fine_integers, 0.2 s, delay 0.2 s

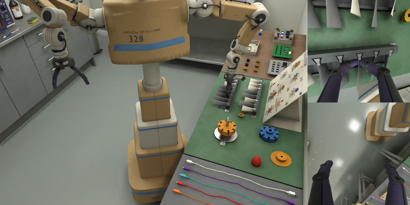R 272 -385 1167, 0 0 -100, 0 100 0, 126, tips 0 -74 146, 0 74 147. L 62 455 811, 19 -11 -97, 84 -50 22, 0, tips 0 8 145, 0 -8 146. Base. Camera 1265 -62 1809, -77 4 -63, 11 99 -8
27168,-38477,116704,0,-31394,-8,12610,0,-7439,14612,0,7364,14674,6188,45483,81072,25595,14498,1639,0,0,845,14533,0,-763,14622,0,0,0

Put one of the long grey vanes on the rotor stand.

27183,-38467,116707,1,-31389,-16,12610,0,-7436,14613,0,7361,14675,6193,45489,81930,25593,14498,1636,0,0,-1454,13189,0,2604,12349,16,-13,-5
